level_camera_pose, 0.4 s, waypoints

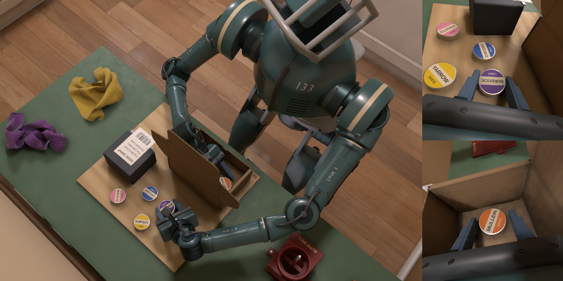R 62 1262 501, 59 63 -52, -67 1 -75, 59. L -109 1262 422, -38 60 71, 88 1 47, 47. Base. Camera 1290, 2 89 46, 100 -2 0
R516816375559563448433501425059 L473816356462560571588501547047 B500500500

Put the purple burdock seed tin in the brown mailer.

R515806377559563450433502425059 L475807354461559571588500548044
